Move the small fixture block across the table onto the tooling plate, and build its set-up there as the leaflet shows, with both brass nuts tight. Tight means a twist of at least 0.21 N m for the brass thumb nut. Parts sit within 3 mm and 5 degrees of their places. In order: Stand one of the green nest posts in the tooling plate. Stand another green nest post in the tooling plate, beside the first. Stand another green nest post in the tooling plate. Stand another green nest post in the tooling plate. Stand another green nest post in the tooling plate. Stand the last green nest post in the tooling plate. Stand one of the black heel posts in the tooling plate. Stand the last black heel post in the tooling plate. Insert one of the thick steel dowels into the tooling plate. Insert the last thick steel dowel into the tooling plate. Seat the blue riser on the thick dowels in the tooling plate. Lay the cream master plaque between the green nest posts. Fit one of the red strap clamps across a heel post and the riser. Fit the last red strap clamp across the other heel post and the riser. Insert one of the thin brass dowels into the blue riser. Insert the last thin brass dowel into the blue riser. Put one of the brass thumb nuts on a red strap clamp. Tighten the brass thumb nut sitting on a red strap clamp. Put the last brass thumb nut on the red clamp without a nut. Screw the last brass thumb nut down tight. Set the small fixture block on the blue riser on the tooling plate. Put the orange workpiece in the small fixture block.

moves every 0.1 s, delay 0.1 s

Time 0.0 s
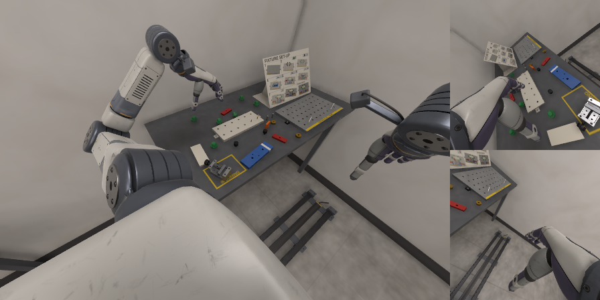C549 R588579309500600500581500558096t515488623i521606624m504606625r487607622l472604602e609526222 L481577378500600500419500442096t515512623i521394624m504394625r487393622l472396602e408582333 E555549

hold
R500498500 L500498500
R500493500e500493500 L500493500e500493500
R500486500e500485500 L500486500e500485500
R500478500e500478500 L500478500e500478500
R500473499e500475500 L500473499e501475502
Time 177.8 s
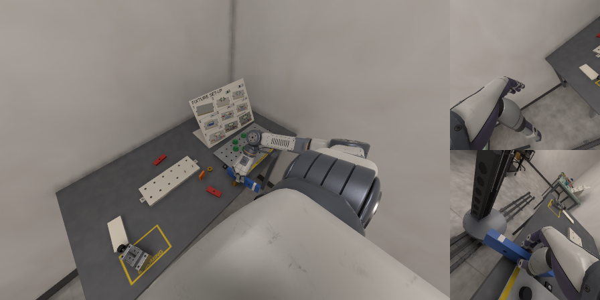C551 R521670347500600500442500419011t515533624i524559626m507559625r490541565l479539559e592593325 L358560192500600500571500430096t515512623i521394624m504394625r487393622l472396602e406573130 E455550

R500500500t503526489i497485495m499486494r500500497l501501497
hold
Ri497485494r500500497l500500498
Rr500501497l500500498
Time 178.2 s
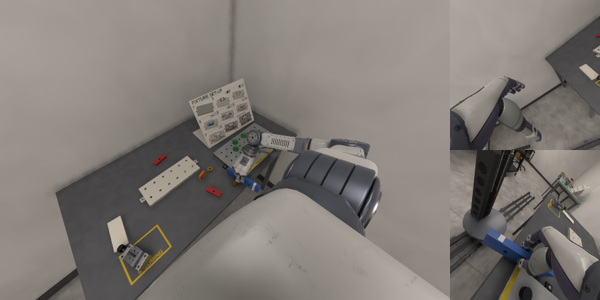C551 R521670347500600500442500419010t515534624i523559626m506559625r490541561l479540555e592593325 L358560192500600500571500430096t515512623i521394624m504394625r487393622l472396602e406573130 E455550

hold
hold
R500496500r500501498l500501498
R500491501
R499486502
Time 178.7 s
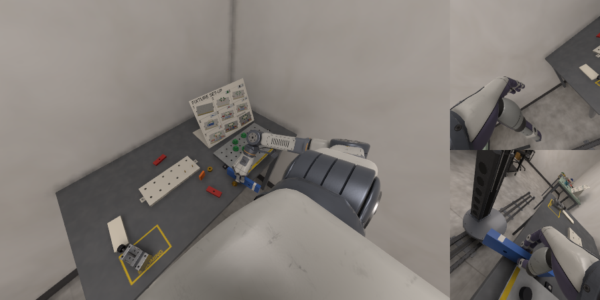C551 R521670347500600500442500419010t515534624i524559626m506559625r490542558l479540552e592593325 L358560192500600500571500430096t515512623i521394624m504394625r487393622l472396602e406573130 E455550

R497482503r499501499l500501499
R494476504
R491471506
R486472504499502502500
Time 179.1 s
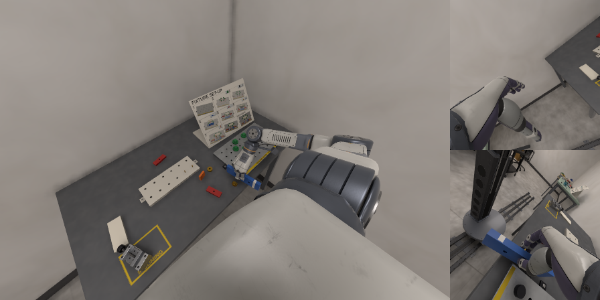C551 R520664348500600500442500419010t515534624i524559626m506559626r490543556l478542551e592590326 L358560192500600500571500430096t515512623i521394624m504394625r487393622l472396602e406573130 E455550

R480478498498504504500
R475486489496506506500
R471493482495508507500
R466498476494510508500
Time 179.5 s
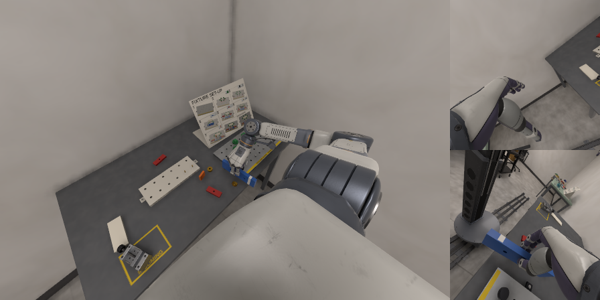C551 R512655348496600498438496422010t515533624i524559626m506559625r490543556l478542551e592589327 L358560192500600500571500430096t515512623i521394624m504394625r487393622l472396602e406573130 E455550

R462500473494511510500
R460501471493512511500
R460501471493512511500
R461501471493512510500
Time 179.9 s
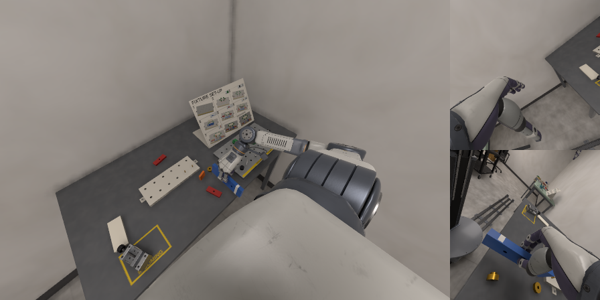C551 R498655338483598491429481432010t515533624i524558625m506559626r490543556l478542551e590598322 L358560192500600500571500430096t515512623i521394624m504394625r487393622l472396602e406573130 E455550

R461500471493512510500e492524481
R461500471493512511500e491524479
R461501471493512511500
R461501470493512511500
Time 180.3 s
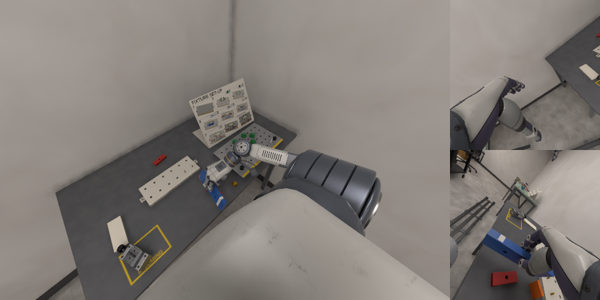C551 R484656328470594486423468445010t515533624i524558625m506559625r490543556l478542551e586608315 L358560192500600500571500430096t515512623i521394624m504394625r487393622l472396602e406573130 E455550

R462502471494512510500
R463504472493511511500
R467509475493510512500
R473516480492508514500
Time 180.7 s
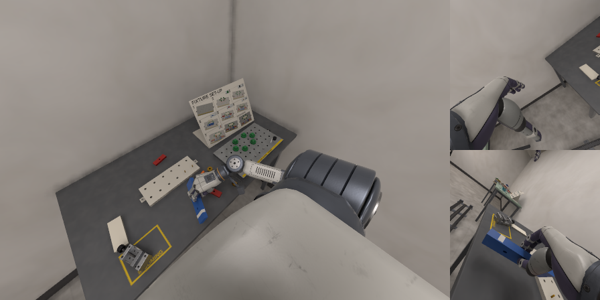C551 R466657315453587483422450463010t515533624i524558625m506559625r490543556l478542551e581619304 L358560192500600500571500430096t515512623i521394624m504394625r487393622l472396602e406573130 E455550

R480521486493506514500
R486523491494504513500
R490522494495503511500
R493519496496502509500
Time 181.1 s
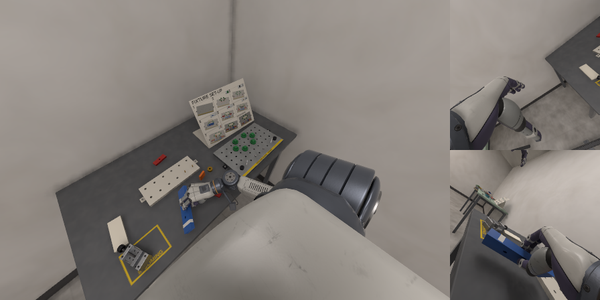C551 R457664309437575480429434475010t515533624i524558625m506558625r490543556l478542551e573628289 L358560192500600500571500430096t515512623i521394624m504394625r487393622l472396602e406573130 E455550

R495515497497501508500
R497508499
R499502499499500502500
hold
